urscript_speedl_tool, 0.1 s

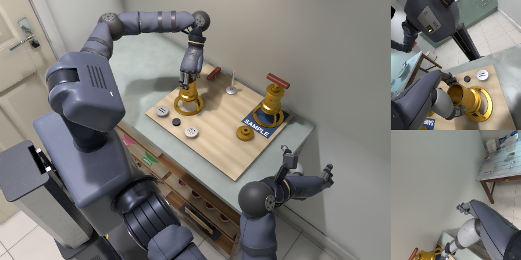R 272 678 401, 27 36 89, 90 22 -36, 96, tips 15 -12 123, 21 106 124, 4 106 125, -13 107 122, -28 104 102. L -32 876 873, 0 100 0, 30 0 95, 50, tips 15 -15 124, 23 -81 125, 6 -80 125, -10 -43 56, -22 -42 51. Base. Camera 1030, 0 81 59, 100 0 0

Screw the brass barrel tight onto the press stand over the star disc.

speedl(in_tool([0.000, 0.000, 0.000, 0.00, 0.00, 0.00]), a=5) # right
rq_move(0) # right
set_thumb([0.000, 0.000, 0.000]) # right
set_index([0.000, 0.000, 0.000]) # right
set_middle([0.000, 0.000, 0.000]) # right
set_ring([0.000, 0.000, 0.000]) # right
set_little([0.000, 0.000, 0.000]) # right
speedl(in_tool([-0.001, -0.005, -0.001, 0.00, 0.00, -0.37]), a=5) # left
rq_move(155) # left
set_thumb([-0.006, 0.085, 0.015]) # left
set_index([0.001, -0.046, 0.005]) # left
set_middle([0.000, -0.046, 0.010]) # left
set_ring([0.000, 0.000, 0.000]) # left
set_little([0.000, 0.000, 0.000]) # left
set_base([0.000, 0.000, 0.00])
